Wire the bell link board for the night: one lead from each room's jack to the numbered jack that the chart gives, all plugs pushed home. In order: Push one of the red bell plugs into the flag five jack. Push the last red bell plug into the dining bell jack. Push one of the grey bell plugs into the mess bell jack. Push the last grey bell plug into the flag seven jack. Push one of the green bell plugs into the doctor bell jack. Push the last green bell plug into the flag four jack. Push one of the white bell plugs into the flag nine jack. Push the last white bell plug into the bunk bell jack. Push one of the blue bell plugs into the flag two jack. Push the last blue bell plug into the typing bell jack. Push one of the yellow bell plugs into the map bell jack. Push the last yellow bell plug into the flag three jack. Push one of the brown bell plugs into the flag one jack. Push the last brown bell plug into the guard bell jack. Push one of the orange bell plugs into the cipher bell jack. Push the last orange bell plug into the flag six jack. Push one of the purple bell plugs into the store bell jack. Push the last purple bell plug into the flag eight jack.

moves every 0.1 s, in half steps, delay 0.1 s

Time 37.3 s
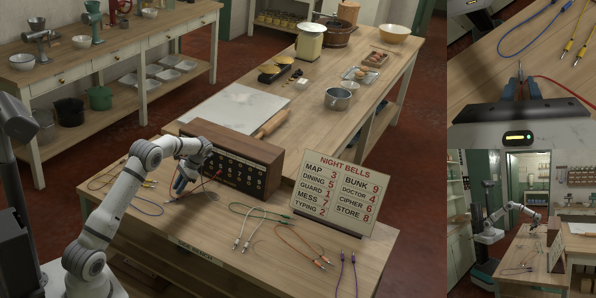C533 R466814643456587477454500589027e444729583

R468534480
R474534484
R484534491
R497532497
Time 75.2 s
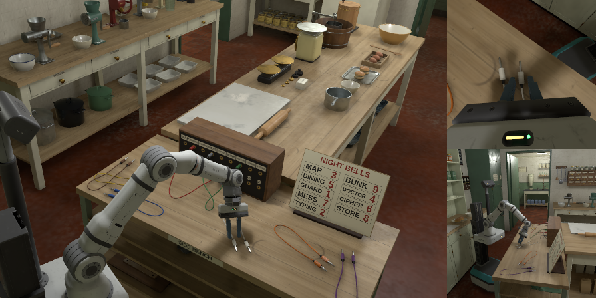C533 R529820580510587451402500481027e459722561

R502530494
R501522498
R499514498
R498506499
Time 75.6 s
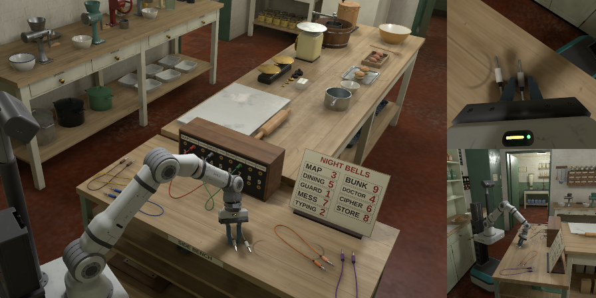C533 R530825579510587451402500481027e461723561

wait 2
R498504499
R498502499499502502473
hold
R498502499502500501500
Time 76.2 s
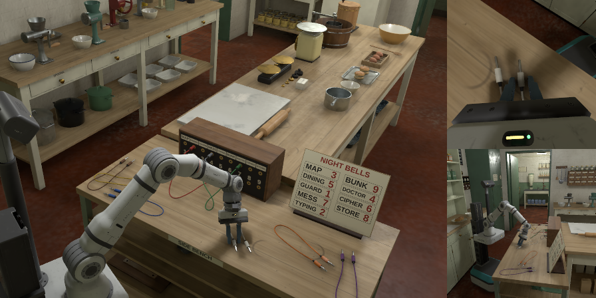C533 R530825579509586451402500482027e461724561

hold
hold
hold
hold
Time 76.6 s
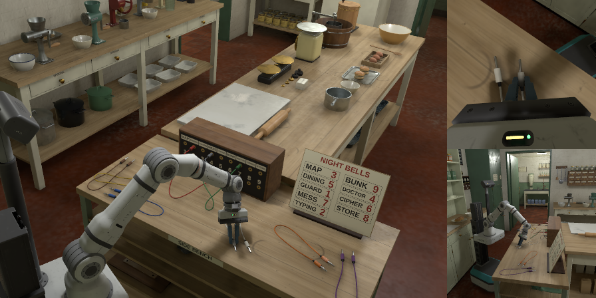C533 R529825579510587451402500481013e461723561

hold
R502480501500498500500
R503460505500492500500
R505456518500476500500
R510470530500460500500
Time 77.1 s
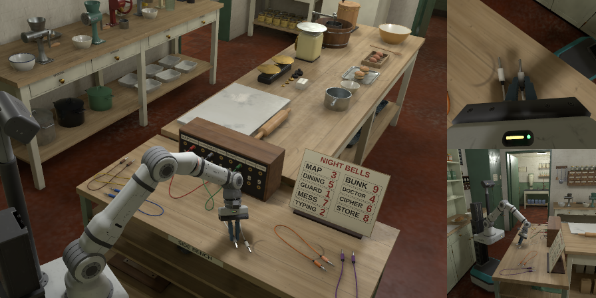C533 R530819581513587452404500474013e458720560

R513482539500448500500
R514484544500442500500
R513486546500440500500
R515486546500440500500
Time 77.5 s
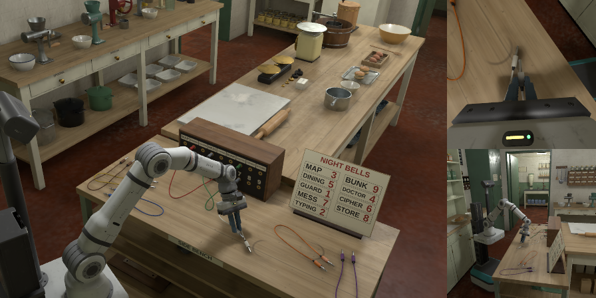C533 R533815590531587461422500438013e453717561

R516486544500442500500
R513486546502442501500
R513486546502440499500
R513486546502440499500
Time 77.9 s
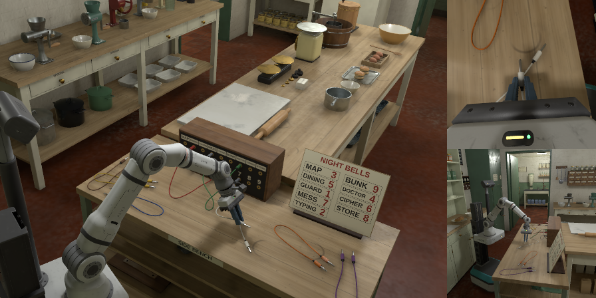C533 R536812599545587477455500411013e450714560

R513486546500440500500
R513486548500440500500
R513486546502442501500
R513486546502442501500
